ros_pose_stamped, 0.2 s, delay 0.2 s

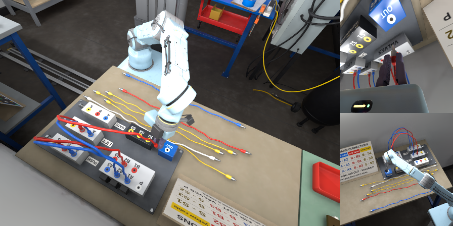R 614 413 139, 34 -3 -94, 38 92 11, 12. Camera 833 500 665, -54 -17 -82, -43 90 9
pose: {position: {x: 0.6140, y: 0.4133, z: 0.1389}, orientation: {x: 0.199, y: 0.964, z: 0.022, w: 0.174}}
gripper: {position: 0.0119}

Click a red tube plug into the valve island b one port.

pose: {position: {x: 0.6659, y: 0.3852, z: 0.1246}, orientation: {x: 0.126, y: 0.955, z: -0.028, w: 0.269}}
gripper: {position: 0.0068}
